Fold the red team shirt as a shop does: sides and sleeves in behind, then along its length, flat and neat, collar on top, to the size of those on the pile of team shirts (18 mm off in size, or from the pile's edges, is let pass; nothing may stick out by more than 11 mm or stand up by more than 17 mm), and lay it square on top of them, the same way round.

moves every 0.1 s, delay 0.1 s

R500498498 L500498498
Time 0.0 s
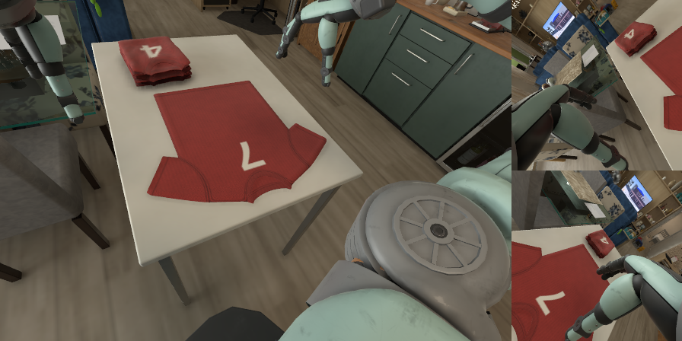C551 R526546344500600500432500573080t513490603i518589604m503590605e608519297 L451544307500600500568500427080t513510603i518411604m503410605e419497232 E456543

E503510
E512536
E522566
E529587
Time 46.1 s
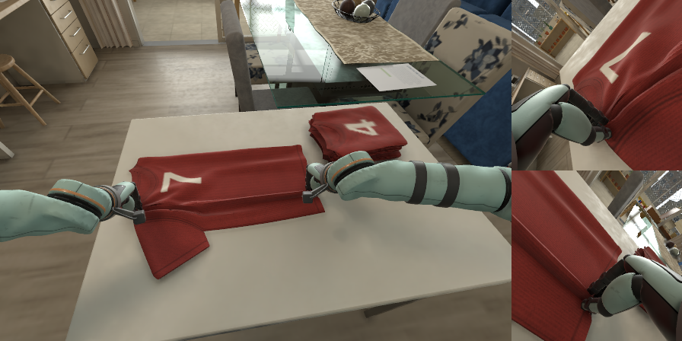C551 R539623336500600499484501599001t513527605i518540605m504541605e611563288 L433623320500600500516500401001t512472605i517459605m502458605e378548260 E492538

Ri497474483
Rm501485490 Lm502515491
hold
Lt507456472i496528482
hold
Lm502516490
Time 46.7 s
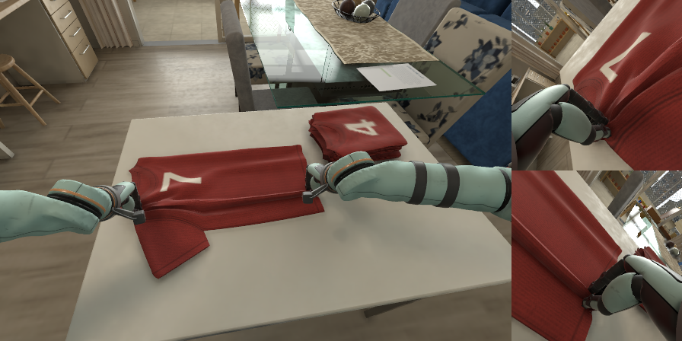C551 R539623336500600499484500599000t513529605i517541605m503541605e612563288 L433623320500600500516500401000t512471605i518459605m503458606e378548260 E492538

R500500500 L499501500
R500498501 L499499500
R500495503 L499496502t507455472
R500491505 L498492503
R500487506 L498487504
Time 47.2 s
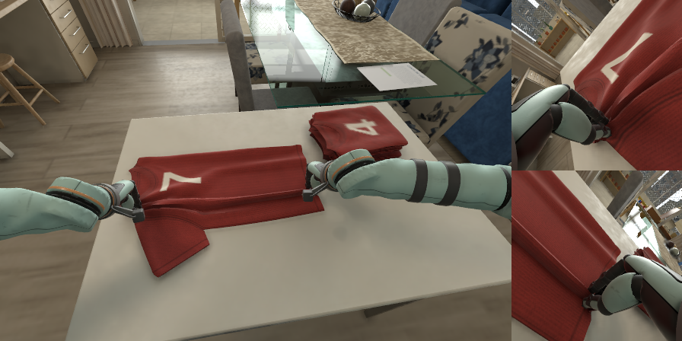C551 R539621337500600499484501599000t513529605i518541605m503541605e612562288 L433621320500600500516500401000t513471605i518459605m503459606e378547259 E492538

R499484507501500500500 L498484506
R499483509 L498483509i495529481
R499483511 L499482511m502516490
R498482512 L499482512
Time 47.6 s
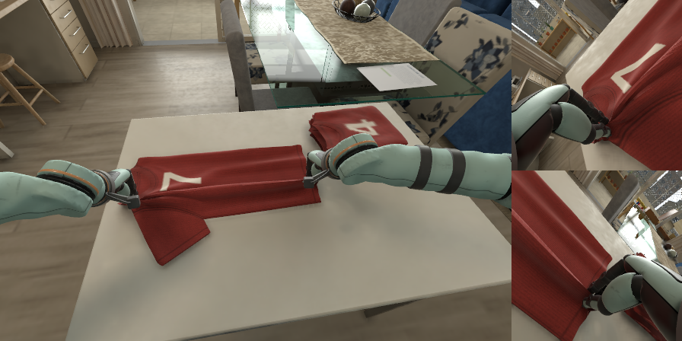C551 R538615341500600500484500599000t513529605i518541605m503541605e611558289 L432614324500600500516500401000t513471605i518459605m503459606e379544259 E492538

R498482512 L498482512
R498482512 L498482512
R498482513 L498482513
R498483513 L498483514
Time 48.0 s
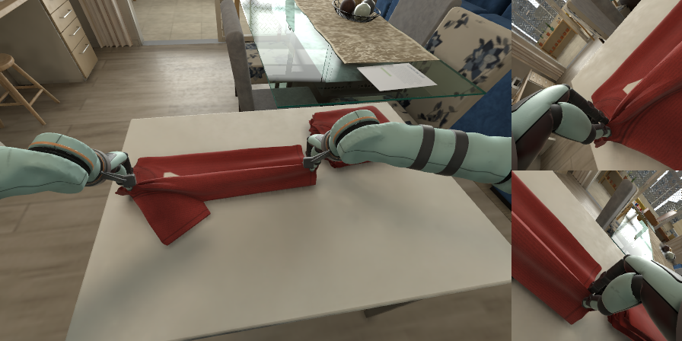C551 R537608346500600500484500599000t513529605i518541605m503541605e609556291 L431608329500600500516500401000t513471605i518459605m503458606e379541260 E492538

R498483514 L497484514
R498483514 L497484514
R497483514 L498483514e506491506
R497483514 L498483514e506493507
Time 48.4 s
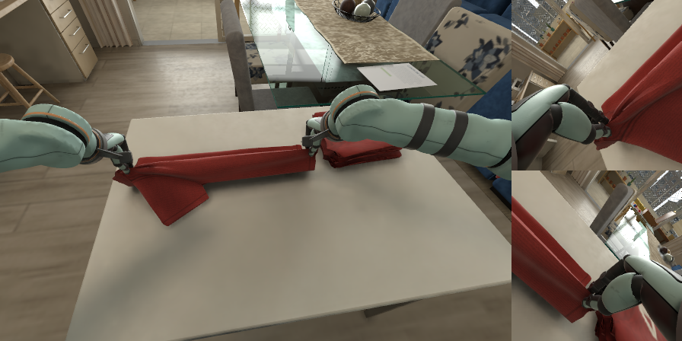C551 R536601353500600500484500599000t513529605i518541605m503541605e607553293 L430601336500600500516500401000t513471605i518459605m503458606e381538262 E492538

R498483513 L498483513e506495507
R498484514 L498484514
R498483514 L498483515
R498484514 L498484514
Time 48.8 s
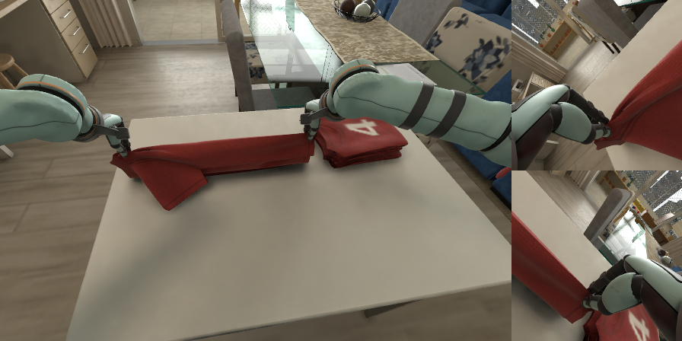C551 R535594361500600500484500599000t513529605i518541605m503541605e602550297 L429594344500600500516500401000t513471605i518459605m503458606e384535265 E492538

R498483514 L497484513
R498484514 L498484514
R498484514 L498484515
R498485515 L497485514
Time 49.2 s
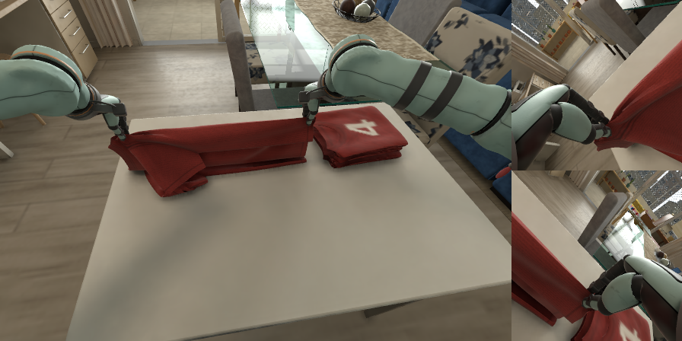C551 R534587367500600500484500599000t513529605i518541605m503541605e598548300 L428587351500600500516500401000t513471605i518459605m503458606e386533268 E492538

R497486514 L498486513
R498487512 L498487512
R498488509 L498489510
R499491507 L499492507
